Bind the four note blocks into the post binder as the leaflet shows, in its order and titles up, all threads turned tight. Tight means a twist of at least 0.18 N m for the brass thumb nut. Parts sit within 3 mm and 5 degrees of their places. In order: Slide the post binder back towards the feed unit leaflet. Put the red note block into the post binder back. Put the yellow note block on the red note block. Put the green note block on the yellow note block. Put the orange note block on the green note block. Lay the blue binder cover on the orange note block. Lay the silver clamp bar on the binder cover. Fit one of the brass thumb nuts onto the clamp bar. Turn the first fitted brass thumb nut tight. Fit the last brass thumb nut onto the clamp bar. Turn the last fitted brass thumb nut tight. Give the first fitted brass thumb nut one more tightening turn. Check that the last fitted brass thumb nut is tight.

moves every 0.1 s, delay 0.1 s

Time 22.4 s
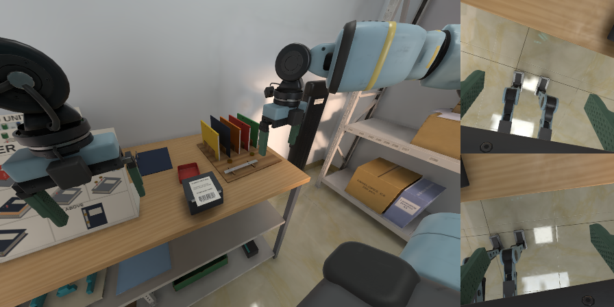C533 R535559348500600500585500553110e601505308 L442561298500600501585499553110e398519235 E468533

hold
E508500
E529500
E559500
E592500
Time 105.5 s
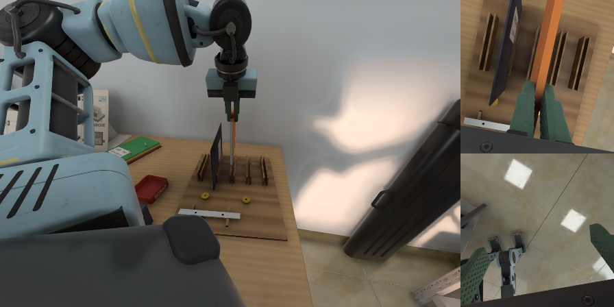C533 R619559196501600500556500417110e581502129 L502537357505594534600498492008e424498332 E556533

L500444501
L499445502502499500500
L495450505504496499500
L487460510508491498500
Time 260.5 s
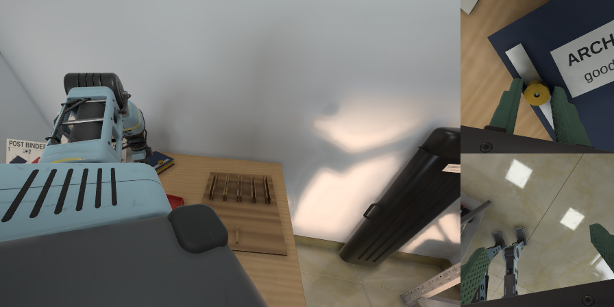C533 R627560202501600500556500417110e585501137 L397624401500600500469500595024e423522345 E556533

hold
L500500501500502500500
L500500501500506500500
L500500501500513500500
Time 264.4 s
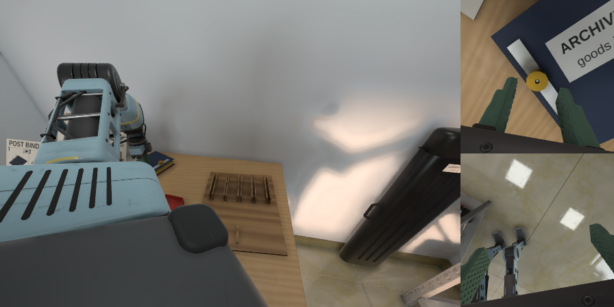C533 R627560202501600500556500417110e585502137 L400613400500600500480500598044e427511342 E556533

L536473490
L539475490
L537476489e526474488
L531480491
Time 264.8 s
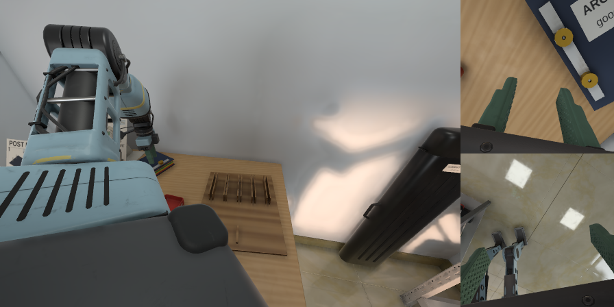C533 R627560202501600500556500417110e585501137 L415601396500600500480500598044e437498336 E556533

L522485494
L512493497
hold
hold
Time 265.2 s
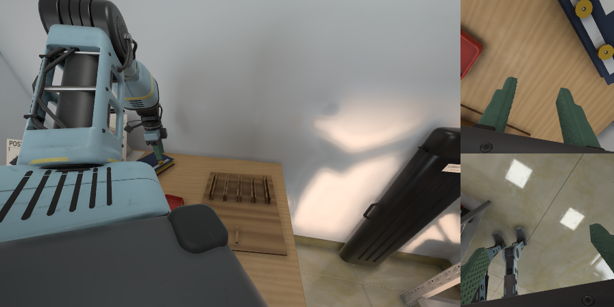C533 R627560202501600500556500417110e585501137 L423596393500600500480500598044e441494334 E556533

hold
hold
hold
hold
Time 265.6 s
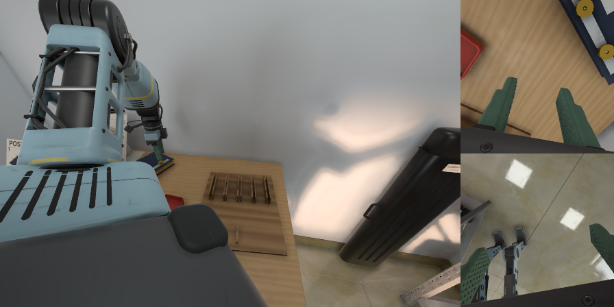C533 R627560202501600500556500417110e585501137 L423596393500600500480500598044e441494334 E556533

hold
hold
hold
hold
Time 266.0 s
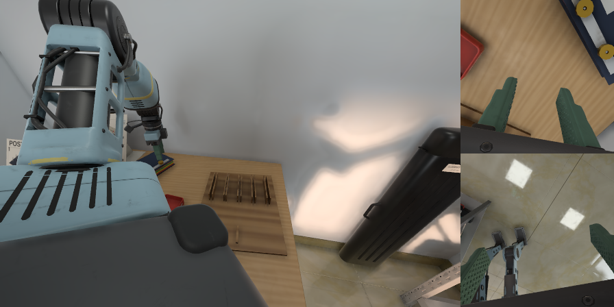C533 R627560202501600500556500417110e585502137 L423596393500600500480500598044e441494334 E556533

done
